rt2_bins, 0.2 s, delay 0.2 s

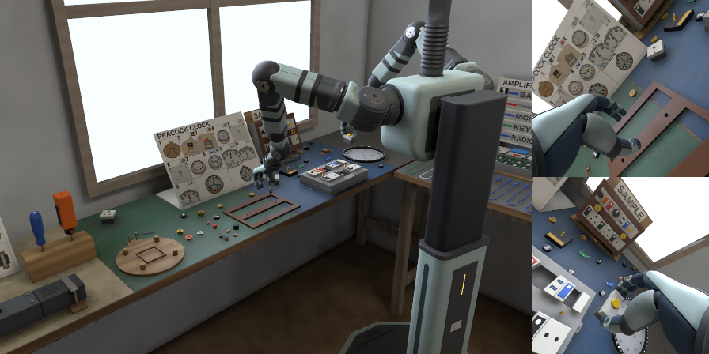R 568 -124 167, -1 1 -100, 100 5 -1, 40, tips 13 12 104, 20 65 105, 6 65 105, -8 36 47. L 448 345 85, 0 -1 -100, -97 -24 0, 42, tips 13 -12 104, 20 -67 105, 5 -67 105, -8 -34 56. Base. Camera -911 1069 800, 81 -43 -40, -48 -88 -2

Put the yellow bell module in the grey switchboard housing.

0 130 138 113 128 128 136 176 128 128 128 128 128 128 128 128 128 128 128 128 128 129 126 128 128 128 121 128 128 128 128 128 128 128 128 128 128 128 128 128 128 128
